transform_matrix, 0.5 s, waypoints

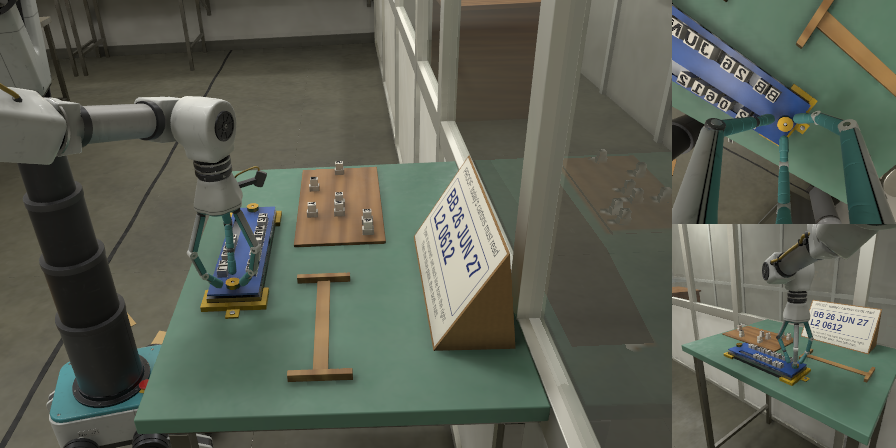R 358 -378 52, 0 0 -100, -13 -99 0, 33, tips 0 -23 199, 20 12 200, -20 12 199. Base. Camera 382 -1311 680, 16 85 -50, 98 -21 -5
matrix: 0.991 -0.131 -0.001 0.358 -0.131 -0.991 -0.003 -0.378 -0.001 0.003 -1.000 0.052; gripper: 0.033; thumb: 0.000 -0.023 0.199; index: 0.020 0.012 0.200; middle: -0.020 0.012 0.199
base: 0.000 0.000 0.000

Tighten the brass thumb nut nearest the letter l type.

matrix: 0.991 -0.131 -0.003 0.358 -0.131 -0.991 -0.003 -0.379 -0.002 0.003 -1.000 0.056; middle: -0.021 0.012 0.199
